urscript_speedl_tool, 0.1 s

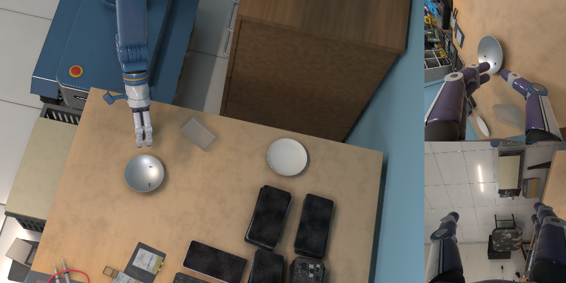R -584 1171 710, 0 100 0, 98 0 -21, 126, tips 0 -75 146, 12 74 147, -12 74 147. L -84 1469 623, 10 72 -69, -19 69 70, 18, tips 0 18 145, 12 -17 147, -12 -17 147. Camera 1535, 6 92 39, 100 -6 0

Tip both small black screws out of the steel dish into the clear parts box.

speedl(in_tool([0.000, 0.000, 0.000, 0.00, 0.00, 0.00]), a=5) # right
rq_move(0) # right
set_thumb([0.000, 0.000, 0.000]) # right
set_index([0.000, 0.000, 0.000]) # right
set_middle([0.000, 0.000, 0.000]) # right
speedl(in_tool([0.021, -0.009, 0.006, -0.04, -0.05, 0.07]), a=5) # left
rq_move(221) # left
set_thumb([0.000, -0.013, 0.005]) # left
set_index([0.000, 0.005, -0.010]) # left
set_middle([0.000, 0.007, -0.010]) # left
